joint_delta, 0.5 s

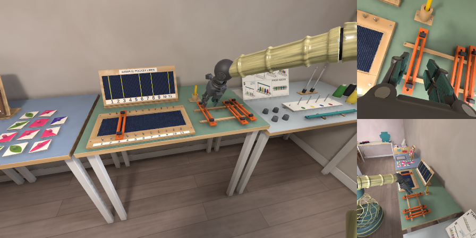R joints 142 42 32 106 101 46 48, 818 -306 109, 45 2 -89, 4 -100 0, 46. Torso joints 489. Base. Camera 137 -16 513, 80 -14 -59, -17 -99 0

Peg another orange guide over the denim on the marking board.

R464484507464502486490500
